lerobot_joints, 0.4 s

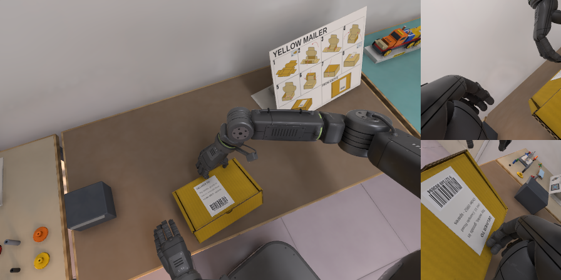R joints 54 24 -68 83 76 -64 -31, 506 -14 96, -7 -8 -99, 18 98 -9, 48, tips 13 8 104, 18 71 105, 6 67 106, -10 71 102, -23 73 92. L joints -8 56 -40 136 144 52 -105, 412 186 140, 58 -3 -82, -81 15 -57, 60, tips 13 -3 104, 18 -75 105, 3 -75 106, -11 -76 102, -23 -78 91. Torso joints 773. Base. Camera 296 134 793, 39 -25 -89, -59 -81 -3
{"right_j1.pos": 54.1, "right_j2.pos": 24.3, "right_j3.pos": -67.9, "right_j4.pos": 82.5, "right_j5.pos": 76.0, "right_j6.pos": -64.0, "right_j7.pos": -31.2, "right_grip.pos": 59, "right_thumb_x.pos": 12.6, "right_thumb_y.pos": 8.4, "right_thumb_z.pos": 104.3, "right_index_x.pos": 18.4, "right_index_y.pos": 70.7, "right_index_z.pos": 105.1, "right_middle_x.pos": 6.3, "right_middle_y.pos": 66.9, "right_middle_z.pos": 106.1, "right_ring_x.pos": -10.2, "right_ring_y.pos": 70.9, "right_ring_z.pos": 102.1, "right_little_x.pos": -22.8, "right_little_y.pos": 72.9, "right_little_z.pos": 91.6, "left_j1.pos": -7.8, "left_j2.pos": 56.5, "left_j3.pos": -39.9, "left_j4.pos": 136.2, "left_j5.pos": 144.0, "left_j6.pos": 52.2, "left_j7.pos": -104.8, "left_grip.pos": 74, "left_thumb_x.pos": 12.7, "left_thumb_y.pos": -3.1, "left_thumb_z.pos": 104.5, "left_index_x.pos": 17.8, "left_index_y.pos": -75.4, "left_index_z.pos": 105.2, "left_middle_x.pos": 3.2, "left_middle_y.pos": -75.4, "left_middle_z.pos": 105.5, "left_ring_x.pos": -10.7, "left_ring_y.pos": -76.0, "left_ring_z.pos": 101.9, "left_little_x.pos": -23.4, "left_little_y.pos": -77.5, "left_little_z.pos": 90.8, "t1.pos": 772.7, "forward.pos": 0.0, "left.pos": 0.0, "turn_left.pos": 0.0}

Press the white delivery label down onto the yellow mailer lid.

{"right_j1.pos": 56.1, "right_j2.pos": 20.7, "right_j3.pos": -67.1, "right_j4.pos": 73.2, "right_j5.pos": 77.7, "right_j6.pos": -64.7, "right_j7.pos": -36.9, "right_grip.pos": 61, "right_thumb_x.pos": 12.6, "right_thumb_y.pos": 8.4, "right_thumb_z.pos": 104.3, "right_index_x.pos": 17.5, "right_index_y.pos": 70.9, "right_index_z.pos": 105.4, "right_middle_x.pos": 3.3, "right_middle_y.pos": 69.9, "right_middle_z.pos": 105.1, "right_ring_x.pos": -10.2, "right_ring_y.pos": 71.1, "right_ring_z.pos": 102.1, "right_little_x.pos": -23.3, "right_little_y.pos": 72.7, "right_little_z.pos": 92.2, "left_j1.pos": -8.1, "left_j2.pos": 56.6, "left_j3.pos": -39.8, "left_j4.pos": 136.5, "left_j5.pos": 143.7, "left_j6.pos": 52.3, "left_j7.pos": -104.7, "left_grip.pos": 74, "left_thumb_x.pos": 12.9, "left_thumb_y.pos": -3.0, "left_thumb_z.pos": 104.9, "left_index_x.pos": 17.8, "left_index_y.pos": -75.5, "left_index_z.pos": 105.1, "left_middle_x.pos": 3.2, "left_middle_y.pos": -75.6, "left_middle_z.pos": 105.5, "left_ring_x.pos": -10.6, "left_ring_y.pos": -75.6, "left_ring_z.pos": 102.5, "left_little_x.pos": -23.4, "left_little_y.pos": -77.7, "left_little_z.pos": 90.8, "t1.pos": 772.4, "forward.pos": 0.2, "left.pos": 0.0, "turn_left.pos": 0.0}
